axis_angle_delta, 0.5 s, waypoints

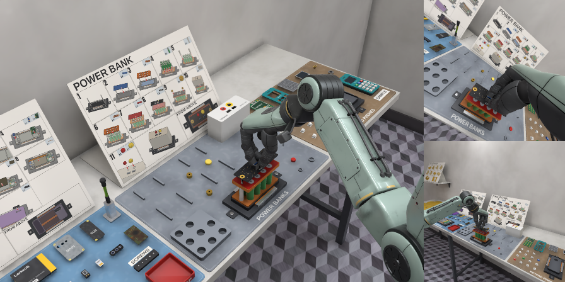R 520 -68 949, 0 0 -100, 99 16 0, 0, tips 19 46 149, 31 65 151, 8 66 150, -13 52 67. Base. Camera -53 497 1665, 62 -46 -64, -62 -79 -3

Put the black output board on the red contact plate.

position: -0.1 0.0 -0.5; rotation: 0.39 -0.79 -0.47 1.7; gripper: 0.0; thumb: 0.2 1.5 -0.5; index: -0.2 -0.8 -0.3; middle: -0.1 -0.7 -0.3; ring: 0.0 0.0 0.0
